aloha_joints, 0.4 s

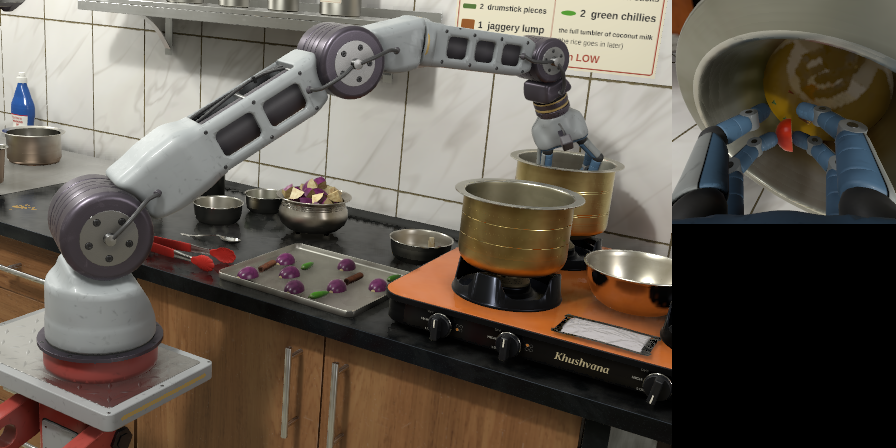R joints 32 51 43 0 57 -151, 1030 -449 201, 40 -25 -88, -40 82 -41, 28, tips 18 -23 147, 18 22 146, -18 16 145, -18 -15 144. Torso joints 336. Camera -476 -845 509, 83 49 -27, 53 -85 6
[0.556, 0.891, 0.756, 0.004, 1.001, -2.643, 0.22, 0.018, -0.023, 0.147, 0.018, 0.022, 0.146, -0.018, 0.016, 0.145, -0.018, -0.015, 0.144, 0.336]

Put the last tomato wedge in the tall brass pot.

[0.556, 0.890, 0.711, 0.004, 1.046, -2.643, 0.30, 0.018, -0.027, 0.146, 0.018, 0.027, 0.147, -0.018, 0.026, 0.147, -0.018, -0.026, 0.146, 0.336]
